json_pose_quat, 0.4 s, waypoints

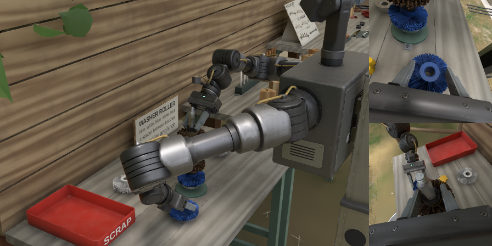R 476 78 258, 6 76 -65, 100 -8 0, 43. L 406 228 47, -7 -76 -64, -100 8 0, 66. Camera -326 1299 914, 51 -76 -41, -83 -56 0
{"right": {"position": [0.476, 0.078, 0.258], "rotation": [0.287, -0.667, -0.615, -0.309], "gripper": 0.043}, "left": {"position": [0.406, 0.228, 0.047], "rotation": [0.312, 0.613, -0.667, 0.286], "gripper": 0.066}}

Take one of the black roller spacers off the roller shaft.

{"right": {"position": [0.476, 0.078, 0.264], "gripper": 0.025}, "left": {"position": [0.406, 0.230, 0.054]}}
